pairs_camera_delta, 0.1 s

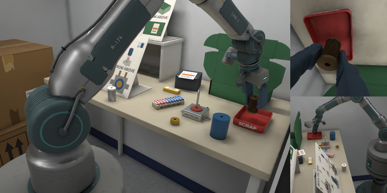R 404 17 855, 28 80 53, -46 -37 81, 36. Camera 432, 3 -91 -41

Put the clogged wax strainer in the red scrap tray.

position x=+0 y=+14 z=+6 grip=-5
